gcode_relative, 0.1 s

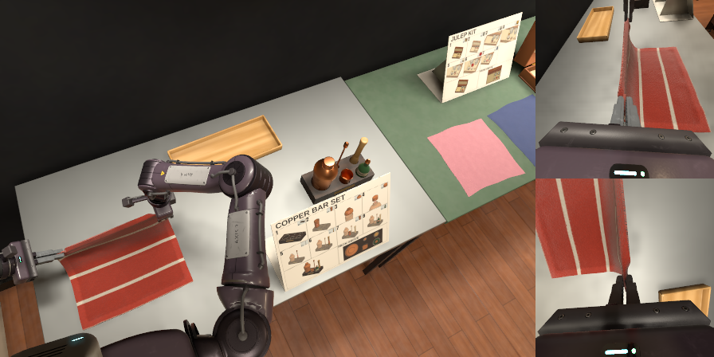R 554 -146 137, 9 12 -99, 100 1 9, 5. L 547 174 131, 10 -78 -62, -99 -1 -15, 3. Base. Camera 13 -199 1260, 41 -25 -88, -42 -91 6

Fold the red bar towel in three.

T1 G91 G1 X6.9 Y0.6 Z-6.3 A0.0 B0.0 C0.0 S0.0
T2 G91 G1 X7.1 Y0.1 Z-6.8 A0.0 B0.0 C0.0 S0.1
